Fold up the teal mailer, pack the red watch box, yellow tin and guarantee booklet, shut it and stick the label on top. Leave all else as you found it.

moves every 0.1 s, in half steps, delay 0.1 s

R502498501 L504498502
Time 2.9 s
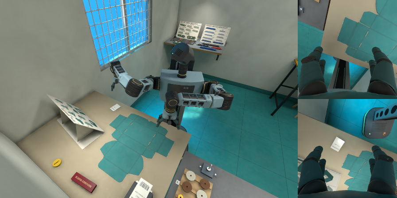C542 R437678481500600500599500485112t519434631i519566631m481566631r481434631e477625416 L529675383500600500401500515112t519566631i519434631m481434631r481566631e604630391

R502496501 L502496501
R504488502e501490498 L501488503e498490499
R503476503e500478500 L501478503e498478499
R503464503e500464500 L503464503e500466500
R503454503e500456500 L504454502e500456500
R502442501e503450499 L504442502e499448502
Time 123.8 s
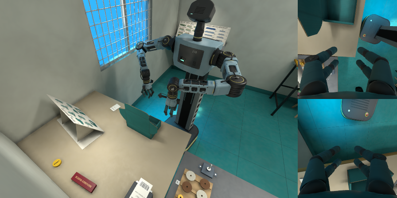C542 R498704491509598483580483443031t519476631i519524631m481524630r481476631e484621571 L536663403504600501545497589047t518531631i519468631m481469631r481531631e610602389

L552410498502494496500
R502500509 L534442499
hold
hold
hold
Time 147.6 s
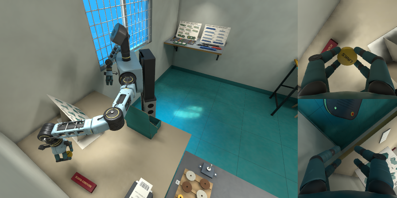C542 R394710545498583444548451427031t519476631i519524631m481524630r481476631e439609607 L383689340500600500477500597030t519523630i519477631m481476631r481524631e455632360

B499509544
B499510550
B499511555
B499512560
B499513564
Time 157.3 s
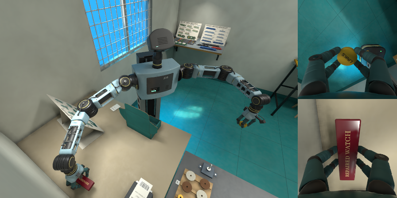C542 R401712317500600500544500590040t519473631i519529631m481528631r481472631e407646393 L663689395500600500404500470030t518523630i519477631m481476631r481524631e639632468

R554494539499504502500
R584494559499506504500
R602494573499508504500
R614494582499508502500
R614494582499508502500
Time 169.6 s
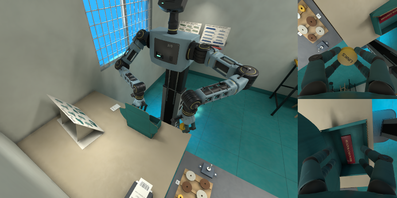C542 R478692431495600494574508566061t519461631i519539631m481539631r481462631e444633502 L546654366506599512461491592030t519523631i519477631m481476631r481524631e613590388

R395508591505576486500t500497500i500503500m500503500r500497500 L440562610508534507500
R394510582512578483500 L435564606506534508500
R393512577515578484500t500497500i500504500m500503500r500497500 L428562601502538509500
R391510574515580486500 L420562597498542511500
R388510574514580492500t500497500i500504500m500504500r500496500 L414562592495548514500e410536483
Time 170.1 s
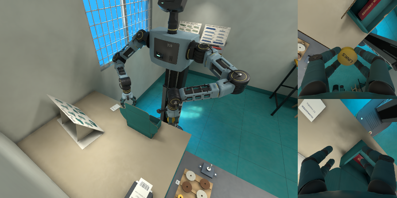C542 R456693450502600499599498514068t519458631i519542631m481542631r481458631e436629525 L532668389506599515487486598030t519523631i519477631m481476631r481524631e603595384

R387510572509580498500e482464559 L409562585492554513500e398536487
R388516571506580505500t500496500i500503500m500504500r500496500 L406564578490558513500
R392526569502578509500 L404568569488560511500
R401542564498572511500t500497500i500503500m500503500r500497500 L408576561487560510500
R423558550497554512500 L420590550486554508500
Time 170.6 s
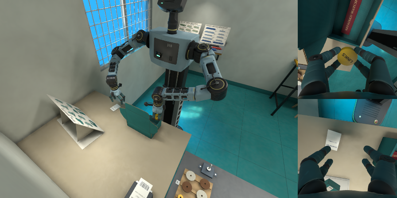C542 R431697466505600503589497454077t519453631i519546631m481547631r481453631e433622539 L512683407503600508528492596030t519523631i519477631m481476631r481524631e580604382

R449568536497536510500 L438602537488544507500e412550533
R476552518 L461602522492528506500e440546533
R495526506 L482598509e463542530
L497592502t500492498i500512497
L504584499
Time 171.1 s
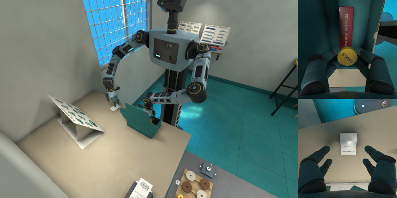C542 R419709473500600500573500432081t519452631i519548631m481548631r481452631e434623542 L499704415501600500555499583030t519523631i519477631m481476631r481524631e562615389

L504568499
L503552500t500495499i500509498m500509498r500490498
L502530499t500498499i500503499m500503499r500497499
Lt500501500i500499500m500499500r500501500
Lt500503500i500497500m500497500r500503500
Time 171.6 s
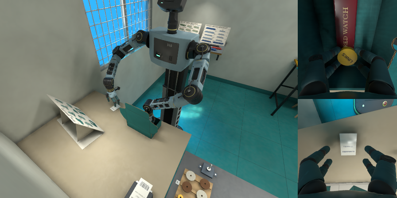C542 R419709473500600500573500432081t519452631i519548631m481548631r481452631e434623542 L499718415500600500555500583031t519523631i519477631m481476631r481524631e560622394

Lt500505500i500495500m500495500r500505500
Lt500507500i500493500m500493500r500506500
Lt500505500i500495500m500496500
Lr500502500
R501498502500502500500
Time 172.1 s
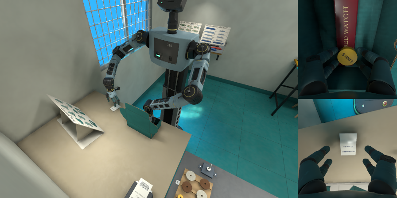C542 R419709473500600500573500432081t519452631i519548631m481548631r481452631e434623542 L499719415500600500555500583045t519531631i519470631m481469631r481530631e560622394

hold
hold
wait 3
L504500499
hold
hold
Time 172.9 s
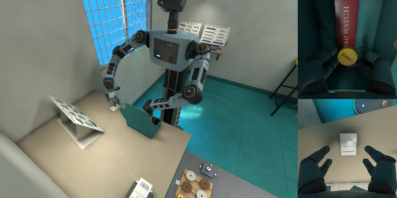C542 R419708473500600500573500431081t519452631i519548631m481548631r481452631e434623542 L499719414500600500555500583046t519531631i519469631m481469631r481531631e560622394

hold
R506524498t500502500i500498500m500498500r500502500 L503470500
R509550498500498500500t500505501i500492501m500492501r500507501 L503442500
R509566498t500504500i500496500m500496500r500504500 L503418500e513458470
R509564498t500504500i500494500m500494500r500506500 L503414500
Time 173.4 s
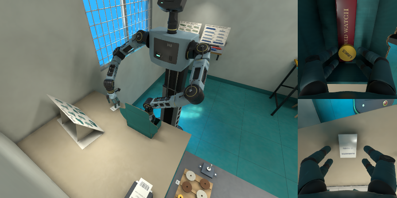C542 R420714473500600500573500432074t519455631i519545631m481545631r481455631e435625541 L499713414500600500555500583046t519531631i519469631m481469631r481531631e561620392

R507556500t499500500i500500499m500500499r500500499 L503436500
R506546501t500501500i500501500m500501500
R504528502m500501500r500499500
hold
hold
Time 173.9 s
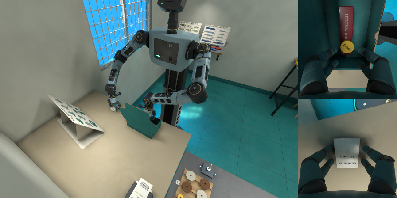C542 R420724473500600500573500432071t519456631i519544631m481543631r481456631e438630536 L499703415500600500555500583046t519531631i519469631m481469631r481531631e563614389

Rt500505500i500495500m500494500r500506500
hold
Rt500505500i500495500
Rt500505500i500495500m500494500r500506500
Rt500505500i500495500
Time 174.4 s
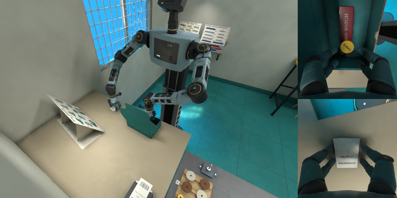C542 R420724473500600500573500432065t519460631i519541631m481540631r481460631e438630536 L499703414500600500555500583046t519531631i519469631m481469631r481531631e563614389

Rt500505500i500495500m500495500r500505500
Rt500505500i500495500m500495500r500505500
Rt500505500i500495500m500495500r500505500
Rt500505500i500495500m500495500r500505500
Rt500501500i500498500m500498500r500501500
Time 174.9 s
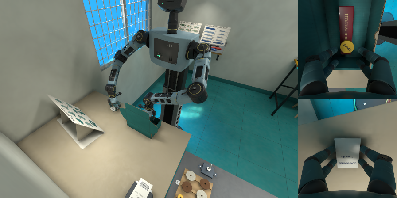C542 R420724473500600500573500432056t519465631i519537631m481537631r481464631e438630536 L499703414500600500555500583046t519531631i519469631m481469631r481531631e563614389

Rt500504500i500493500m500493500r500507500
Rt500507499i500489499m500489499r500511499
hold
hold
R503500500
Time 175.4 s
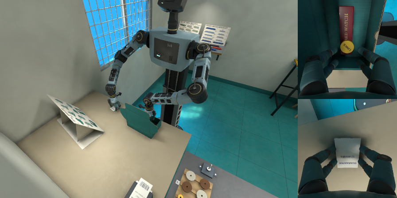C542 R420724473500600500573500432053t519466631i519536631m481535631r481466631e438630536 L499703414500600500555500583046t519531631i519469631m481469631r481531631e563614389

R503484500
R503464500
R501438502
R501428502 L503498500
R503444500
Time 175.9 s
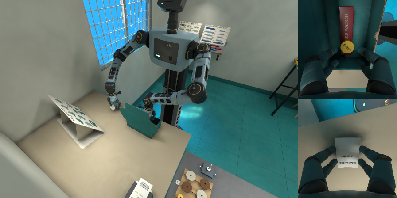C542 R420717473500600500573500432053t519466631i519535631m481535631r481466631e437628538 L499703414500600500555500583046t519531631i519469631m481469631r481531631e563614389

hold
R503490500
hold
hold
R515468494501490502500 L524488495501498504500
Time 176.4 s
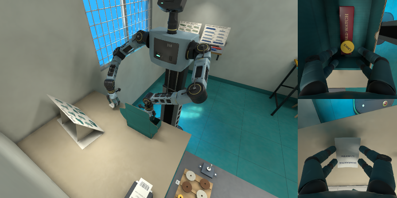C542 R420712473500600500573500432053t519466631i519535631m481535631r481466631e435625541 L499703414500600500555500583046t519531631i519469631m481469631r481531631e563614389

R532440483503478500500 L546476488503498508500
R559430466507460500500 L570462480504496512500
R582440453509442498500 L586454475505494514500
R595458447510432497500 L593448471505492516500
R594472445509426498500 L593448471505494514500e625452494
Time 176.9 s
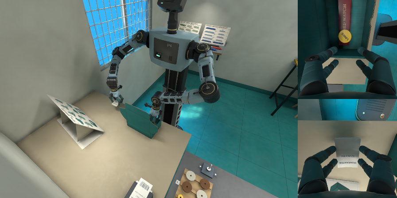C542 R431701467500600504589502454053t519466631i519535631m481535631r481466631e434624539 L511696411492600502553502585046t519531631i519469631m481469631r481531631e577610385

R590480447506426498500 L582454476505494514500e614456505
R586484451504426499500 L567464482504496509500e593464511
R582486453503426500500 L543476490502496506500e557476510
R578488454503426500500
R576488451500426500500
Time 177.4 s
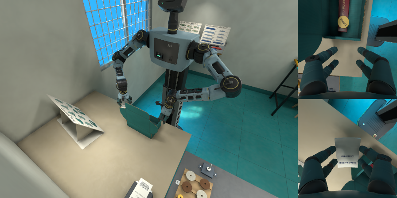C542 R450697455496600508600503510053t519466631i519535631m481535631r481466631e435629526 L526688406483598505549504587046t519531631i519469631m481469631r481531631e601602385

R578486447500426500500
R582484439499426498500
R587480430498428497500 L501500502
R590482420495432494500
R591488415496438491500
